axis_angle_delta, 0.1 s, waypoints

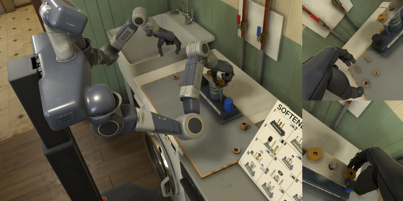R 613 -46 1027, 0 0 -100, 100 -3 0, 23, tips 14 29 125, 24 67 125, 6 66 125, -10 40 62, -21 39 56. L 504 252 1066, 0 0 -100, -97 26 0, 60, tips 15 -9 124, 24 -84 125, 7 -85 126, -10 -40 66, -21 -40 59. Base. Camera 44 -940 1839, 20 74 -64, 92 -37 -15

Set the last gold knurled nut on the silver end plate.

right position: 0.1 0.1 0.1; rotation: 0.00 0.00 -1.00 38.8; gripper: 0.8; thumb: 0.1 0.4 0.0; index: 0.0 -0.1 0.0; middle: 0.0 -0.1 0.0; ring: 0.0 0.0 0.0; little: 0.0 0.0 0.0
left position: 0.0 0.1 -0.1; thumb: 0.0 0.0 0.0; index: 0.0 0.0 0.0; middle: 0.0 0.1 0.0; ring: 0.0 0.0 0.0; little: -0.1 0.0 0.0
base: 0.0 0.0 0.0
